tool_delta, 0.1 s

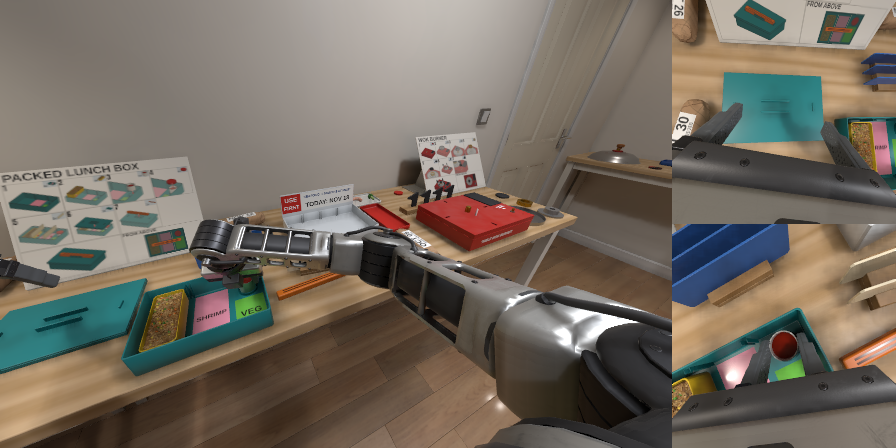R -224 393 417, -9 87 49, 98 0 18, 37. L -563 280 280, -12 84 53, 97 0 23, 110. Base. Camera 1291, 0 49 87, 100 0 0

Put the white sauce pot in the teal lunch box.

R500500500500500500515
